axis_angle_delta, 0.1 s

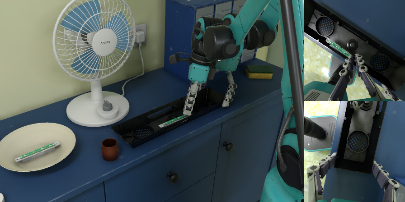R 406 -290 23, 8 23 -97, 95 -32 0, 100. L 425 -140 51, 13 12 -98, 45 -89 -5, 8. Camera 37 644 599, 48 -71 -52, -83 -56 0

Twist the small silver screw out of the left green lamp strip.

right position: 0.0 0.0 0.0; rotation: -0.13 0.23 -0.96 0.2; gripper: 9.6
left position: 0.0 -0.3 0.2; rotation: -0.02 -0.01 -1.00 20.5; gripper: 2.0
